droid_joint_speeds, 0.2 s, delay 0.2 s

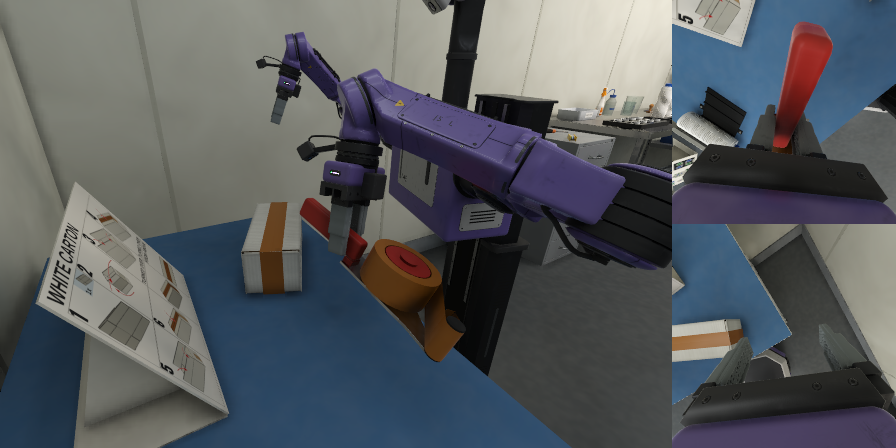R joints 122 80 97 113 -30 -137 -90, 436 -379 322, 34 -3 -94, -9 -100 0, 94. L joints 125 75 80 129 -33 -135 -132, 400 310 223, 18 19 -96, -78 -57 -26, 26. Torso joints 648. Base. Camera 531 757 473, -23 -88 -42, -97 25 1

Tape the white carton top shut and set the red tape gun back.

[0.00, 0.00, 0.00, 0.00, 0.00, 0.00, -0.01, 0.00, -0.36, 0.16, -0.31, 0.12, -0.52, 0.24, -0.43, 1.00, 0.000, 0.000, 0.000, 0.00]
